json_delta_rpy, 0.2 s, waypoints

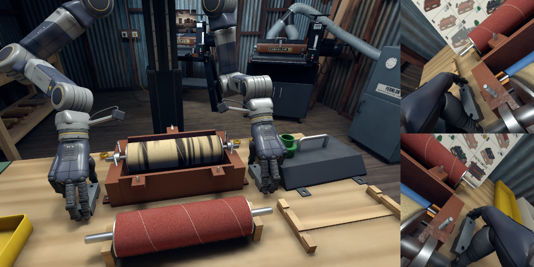R 521 -211 21, 0 0 -100, 100 1 0, 96, tips 15 -10 124, 24 103 125, 6 103 125, -10 41 62, -22 40 56. L 521 224 22, 1 0 -100, -100 -1 -1, 96, tips 15 9 124, 23 -103 125, 6 -103 125, -10 -40 62, -22 -40 56. Base. Camera 931 -14 397, -86 16 -48, 18 98 0

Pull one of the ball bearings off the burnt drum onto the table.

{"right": {"position": {"x": -0.1, "y": -0.3, "z": 0.7}, "rotation": {"roll": 0.1, "pitch": 0.0, "yaw": 0.1}, "thumb": {"thumb_x": 0.0, "thumb_y": 1.0, "thumb_z": 0.0}, "index": {"index_x": -0.1, "index_y": 0.6, "index_z": 0.0}, "ring": {"ring_x": 0.0, "ring_y": -0.1, "ring_z": 1.5}, "little": {"little_x": 0.2, "little_y": -0.1, "little_z": 2.0}}, "left": {"position": {"x": 0.1, "y": 0.1, "z": 0.6}, "thumb": {"thumb_x": -0.3, "thumb_y": -0.2, "thumb_z": 0.2}, "index": {"index_x": -0.1, "index_y": 0.1, "index_z": 0.0}, "middle": {"middle_x": -0.1, "middle_y": -0.2, "middle_z": 0.0}, "ring": {"ring_x": 0.0, "ring_y": -0.1, "ring_z": 1.6}, "little": {"little_x": 0.0, "little_y": 0.0, "little_z": 1.8}}, "base": {"forward": 0.1, "left": 0.0, "turn_left": 0.0}}
